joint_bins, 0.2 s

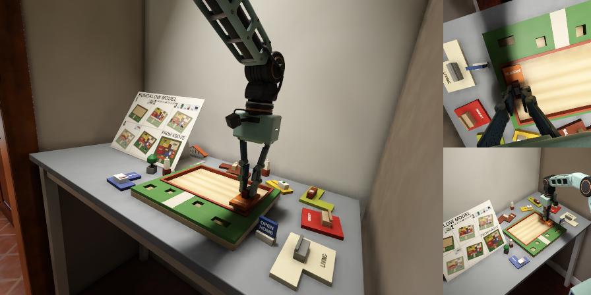R joints 14 50 14 73 -12 59 -14, 637 -66 71, 0 -1 -100, -26 97 -1, 15. Torso joints 338. Base. Camera 255 -361 283, 66 71 -24, 74 -66 10

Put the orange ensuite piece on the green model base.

128 129 128 129 128 126 128 0 128 128 128 128
